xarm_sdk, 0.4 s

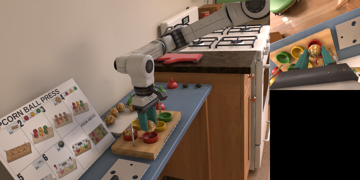R 716 204 98, 0 0 -100, 30 95 0, 44. Base. Camera 388 1077 598, 36 -86 -36, -93 -33 -14
arm.set_servo_cartesian([715.8, 203.8, 97.7, 179.9, 0.3, 162.3])
arm.set_gripper_position(399)
base.move(0.0, 0.0, 0.0)

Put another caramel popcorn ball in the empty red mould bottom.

arm.set_servo_cartesian([716.6, 203.0, 82.0, 179.9, 0.2, 162.8])
arm.set_gripper_position(375)
